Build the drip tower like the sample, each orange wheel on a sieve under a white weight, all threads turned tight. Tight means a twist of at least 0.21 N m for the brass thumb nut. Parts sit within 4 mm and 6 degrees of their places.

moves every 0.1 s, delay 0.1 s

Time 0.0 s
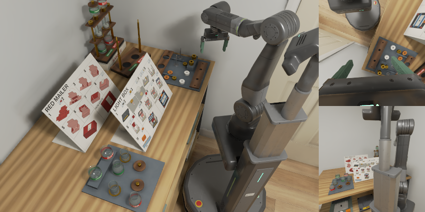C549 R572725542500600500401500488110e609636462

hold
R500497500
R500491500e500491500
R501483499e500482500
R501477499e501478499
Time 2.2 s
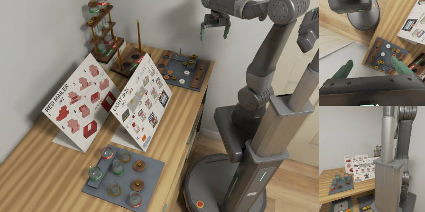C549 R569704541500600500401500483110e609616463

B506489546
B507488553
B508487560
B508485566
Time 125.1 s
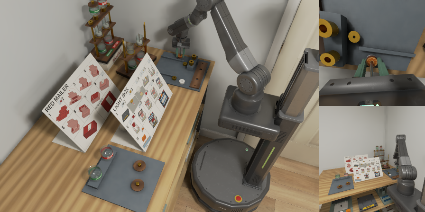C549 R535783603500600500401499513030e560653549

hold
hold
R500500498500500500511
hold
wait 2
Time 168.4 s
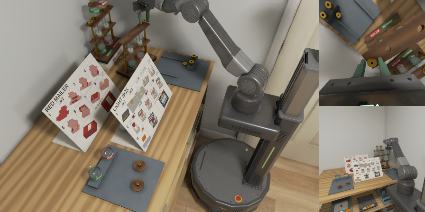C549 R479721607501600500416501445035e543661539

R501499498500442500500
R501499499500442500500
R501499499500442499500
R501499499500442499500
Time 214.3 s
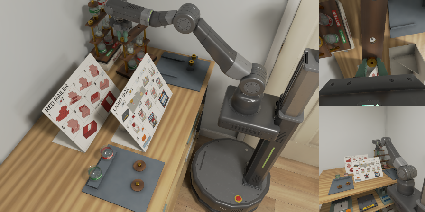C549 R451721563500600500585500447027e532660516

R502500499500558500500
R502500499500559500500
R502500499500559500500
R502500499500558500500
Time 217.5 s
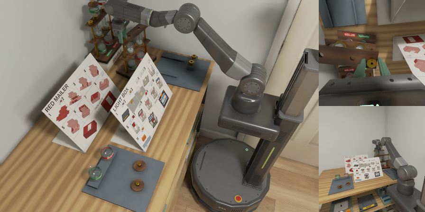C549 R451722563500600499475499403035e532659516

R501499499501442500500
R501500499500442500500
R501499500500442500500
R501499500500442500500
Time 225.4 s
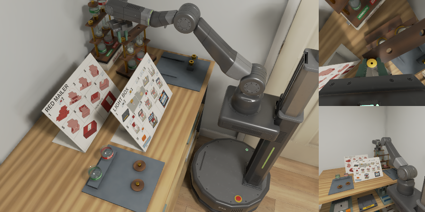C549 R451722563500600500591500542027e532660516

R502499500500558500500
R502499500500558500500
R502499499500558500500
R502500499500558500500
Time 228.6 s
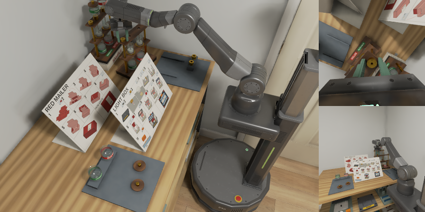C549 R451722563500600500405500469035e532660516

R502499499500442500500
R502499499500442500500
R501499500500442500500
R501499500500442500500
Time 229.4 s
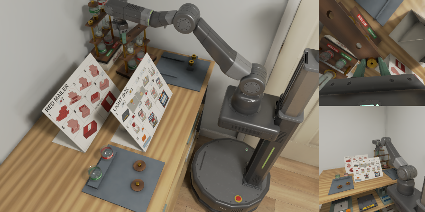C549 R451722563500600500550500413035e531660516

R501499500500442501500
R502498500501443500500
R501499499501443500500
R501499499500442500500
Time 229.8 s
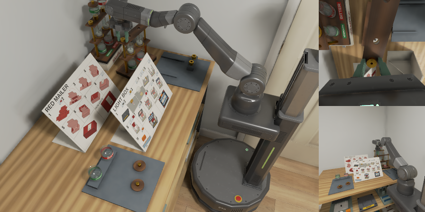C549 R451722563500600500599500483035e532659516

R501499500500442500500
R501500500500446500485
R501500499500466500500
R501499499500488500500
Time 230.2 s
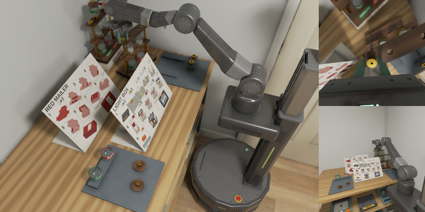C549 R451722563500600500577500564035e531660516

hold
hold
R501499500500500501500
hold
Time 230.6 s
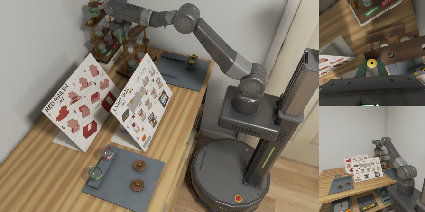C549 R451722563500600500569500572027e531660516

hold
R501499499500500500490
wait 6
R501499499500525500500
R501499499500550500500
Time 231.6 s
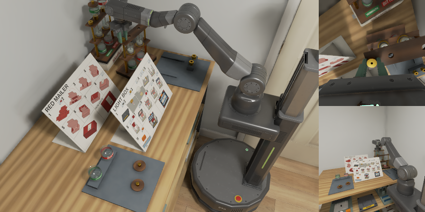C549 R451722563500600500569500572027e532659516

R501499499500557500500
R501499499500557500500
R501499499500558500500
R501499499500556500500
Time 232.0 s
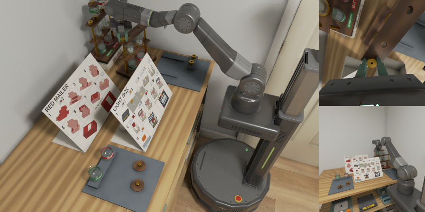C549 R451722563500600500599500511027e532659516

R501499499500542500500
R502499499500527500500
R502499499500520500500
R502499499500519500500
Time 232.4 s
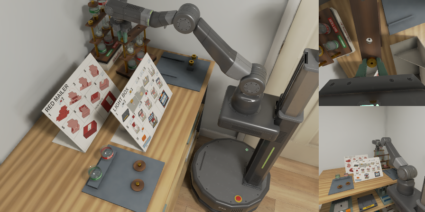C549 R451722563500600500579500439027e532660516

R502499499500519500500
R502499499500522500500
R502499499500536500500
R502499499500550500500
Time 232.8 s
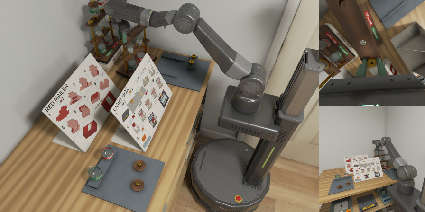C549 R451722563500600500557500418027e532660516

R502500498500557500500
R502500498500555500500
R502500498500541500500
R502499498500527500500
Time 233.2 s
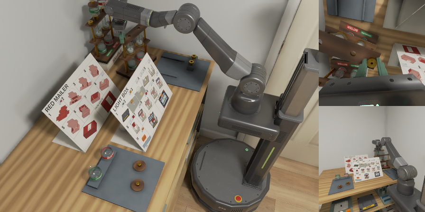C549 R451722563500600500480500402027e532659516

R502499498500521500500
R502499498500519500500
R502499498499519500500
R502500498499522500500
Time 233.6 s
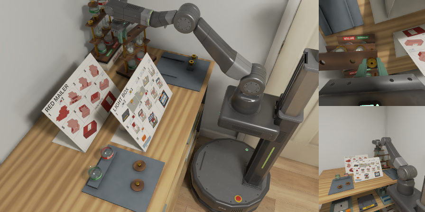C549 R451722563500600500446500416027e532659516

R502500498500535500500
R502500498500547500500
R502500498499540500500
R502500498499527500500
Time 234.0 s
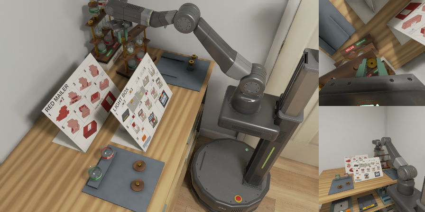C549 R451722563500600501411500454027e532659516

R502500498500521500500
R501500498500519500500
R501500498499519500500
R501500498499522500500
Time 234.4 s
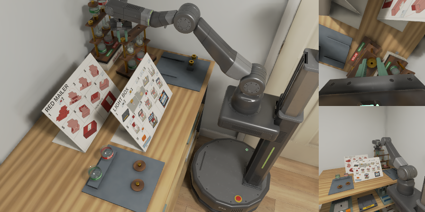C549 R451722563500600501401500489027e532659516

R501500498500536500500
R501500498500547500500
R501500498500540500500
R501500498500527500500
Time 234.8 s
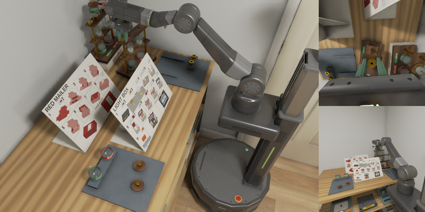C549 R451722563500600500408500540027e532660516

R501499499500490500500
R501499500500480500500
hold
hold
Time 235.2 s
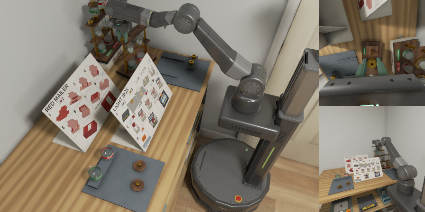C549 R451722563500600500410500543027e532660516

hold
R501499500500508500500
R502499500500516500500
R502499500500519500500
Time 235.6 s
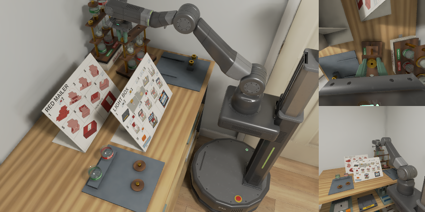C549 R451722563500600500413500549027e531660516

R501499500500519500500
R501499500500519500500
R501499499500518501500
R501499499500512501500
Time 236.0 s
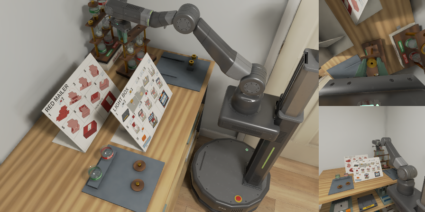C549 R451722563500600500430500571028e531660516

hold
hold
R501499500500500500510
R501499500500500500509
hold
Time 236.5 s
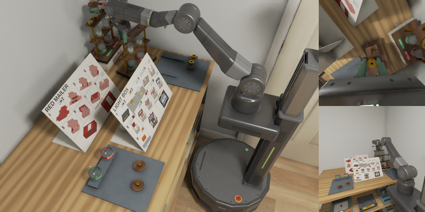C549 R451722563500600500435500576027e532659516

hold
hold
hold
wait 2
R501492499
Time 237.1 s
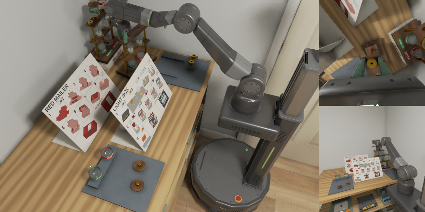C549 R451722563500600500435500576036e532660516

R502484499
R506474500
R513470501
R530480504501495499500
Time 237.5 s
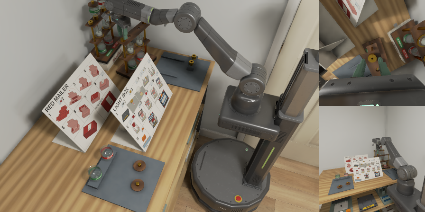C549 R452714563500600500435500576036e532658516

R547496507502490498511
R555512508502489499500
R555523509502489499500
R552528508502489498500
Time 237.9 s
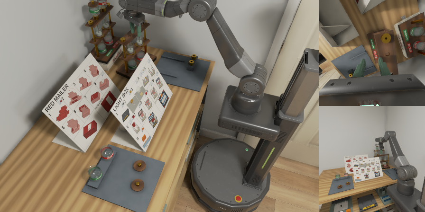C549 R473715566501600503425499566036e546644515

R550530508502489498500
R551530507502490498500
R551530507501490498500
R551530508501490499500
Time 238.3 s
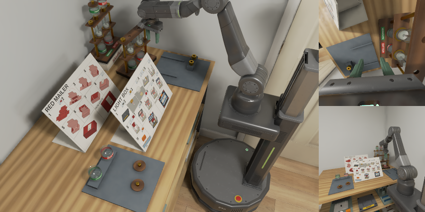C549 R495729570503600506415499553047e559634514

R551530508502490499500
R551529507503490499500
R550530507503490499500
R550531508502490499500
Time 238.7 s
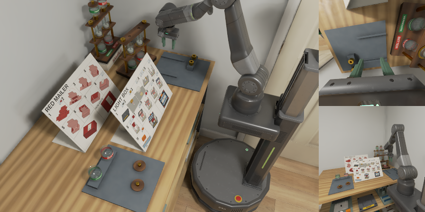C549 R517743573503600509408499539047e568630515

R550530508502490499500
R549530507502489499500
R546531506503488499500
R539530506502491499500
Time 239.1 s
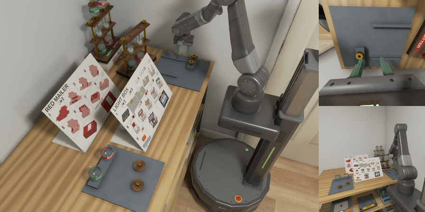C549 R539757577502599512403499523047e572629519

R531526504501496499500
R520520502
R510513500
R504506500
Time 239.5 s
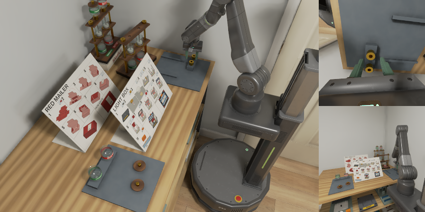C549 R550768579502599514401500517047e572632526

hold
R501500499
hold
R500500499500499500500
R500503498
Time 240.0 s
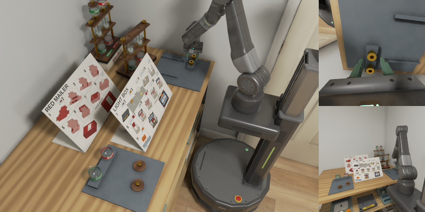C549 R551769579502599514401500517047e572633527

R500508498
R500511498
R500513499
R501512499
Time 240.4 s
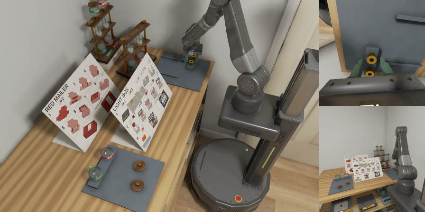C549 R551773579502599514401500516047e570634529

R501509499
R501505499
hold
hold
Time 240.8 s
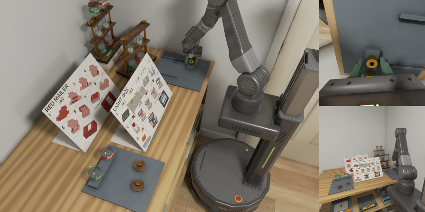C549 R551777579502599514401500516047e567637532

R500499499500500500460
R500499499500500500460
R501499499500500500460
hold
R501499499500500500468
hold
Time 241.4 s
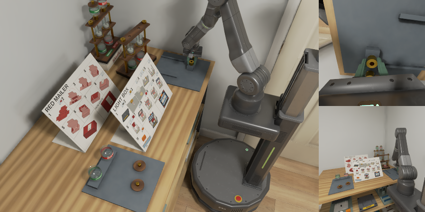C549 R551776579502599514401500516029e567637532

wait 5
R500491499
R500483499
R501475499
R500469499
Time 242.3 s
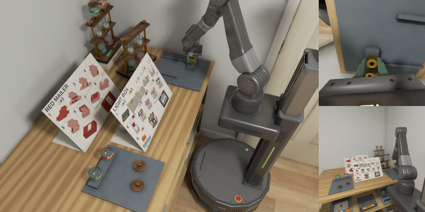C549 R551773579502599513401500516029e569635530

R492462500
R482458500
R470455501500496500500
R461454502500491500500
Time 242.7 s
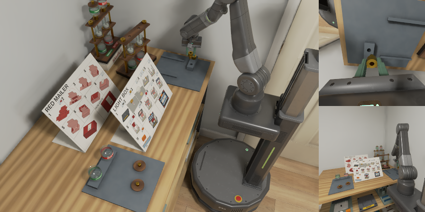C549 R547757579502599514401500516029e576628521

R455456503500489500500
R453459503500489501500
R452460503500490501500
R452460503500490500500
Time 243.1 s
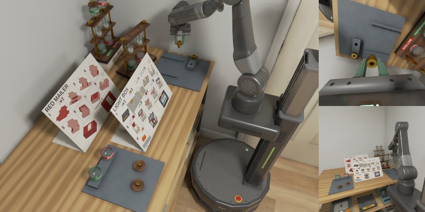C549 R528738581500599514400500501029e576626515

R452460504500490500500
R451461504500490500500
R450463505500489500500
R450465507500489501500
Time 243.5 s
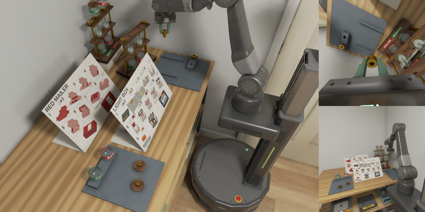C549 R506720583499599514401501486029e569629515

R449470512500490501500
R449477517500492500500
R454490520500493500500
R464503520500493501500
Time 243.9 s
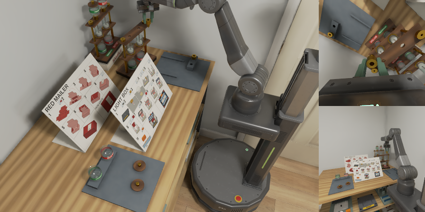C549 R483707588497599513404501471029e555640521

R479510514
R491511507501499501500
R498506502
hold
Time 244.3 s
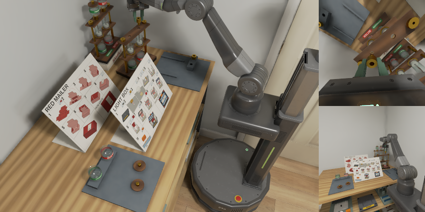C549 R471711594496599512406500465029e545650527

R501499499
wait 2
R500501499
R500504499
R501505499
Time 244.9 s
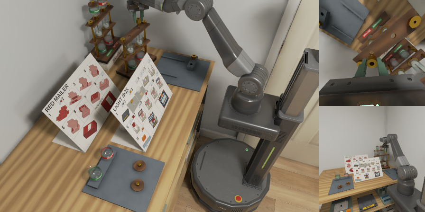C549 R471712595495599513406500465029e545651527

R501504499
R501504499
R501505499
R501504499
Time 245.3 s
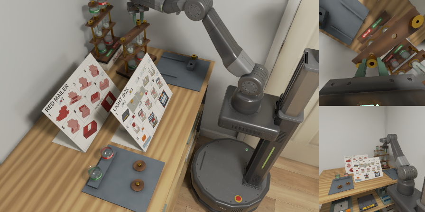C549 R471714595495599513406500465029e544651527

R501504499
R501505499
R501505499
R501504499
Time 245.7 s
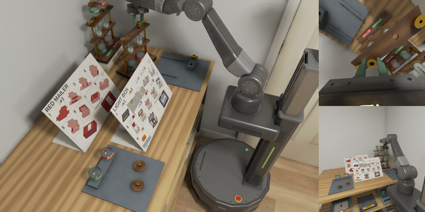C549 R471717595495599513406500465029e544651527

R501504499
R501504499
R501504499
R501504499
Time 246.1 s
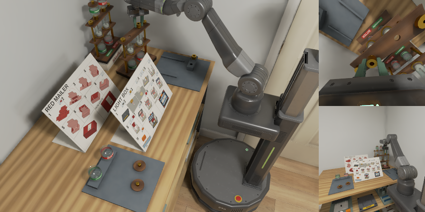C549 R471719595495599513406500465029e544651527

R501505499
R501504499
hold
hold
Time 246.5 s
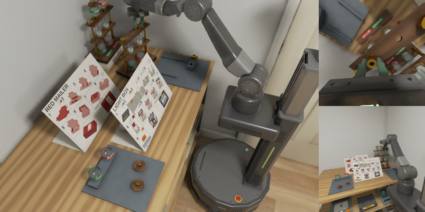C549 R471722595495599513406500465029e544652527

R501500499499499500510
R501500499499499500509
R501500499500500500500
hold
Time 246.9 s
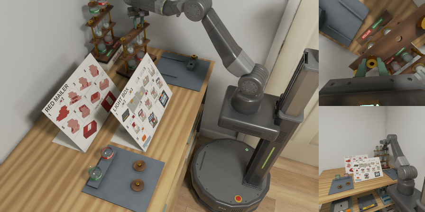C549 R471722595495599512407500464033e544652528

hold
hold
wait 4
R501492499
R501483499
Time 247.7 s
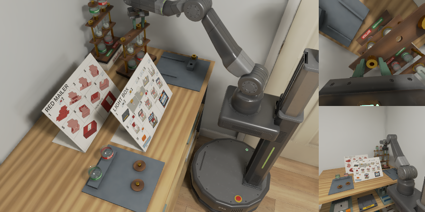C549 R471722595495599512407500464038e544652528

R504472497
R510467494
R526473485499498500500
R542486477498495499509
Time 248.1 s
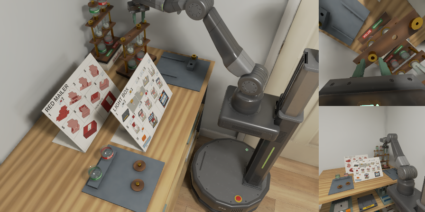C549 R473711594495599512407500464038e546649526

R552504480498494499500
R554522488498494499500
R552533496498494498500
R550536500498494498500
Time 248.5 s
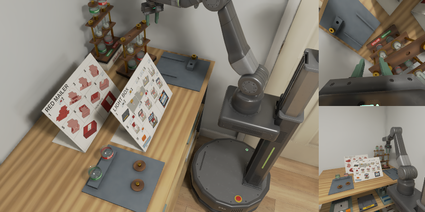C549 R494713586495599509410500457047e563634519

R549538503498494498500
R549538504498494499500
R549539505498494499500
R549539505498494498500
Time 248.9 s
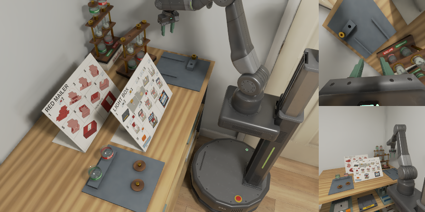C549 R515730587496600506414500448047e571630520

R548540505498494498500
R547540505499494499500
R547540505499494499500
R545539505498494498500
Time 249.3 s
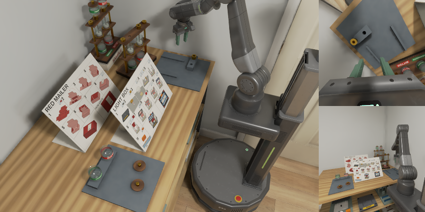C549 R536748590498600503420500441047e575631527

R538536504498495498500
R530532503499497499500
R519524501
R510516500
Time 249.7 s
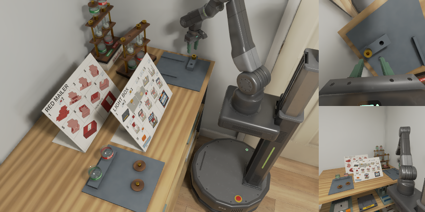C549 R553765592500600499424499435047e576635536

R504508499
hold
hold
hold
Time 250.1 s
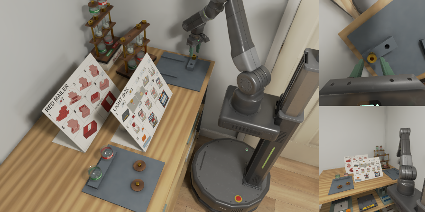C549 R556769593500600500424500435047e575637539

hold
R501503498
R501508498
R500511499
R500513499
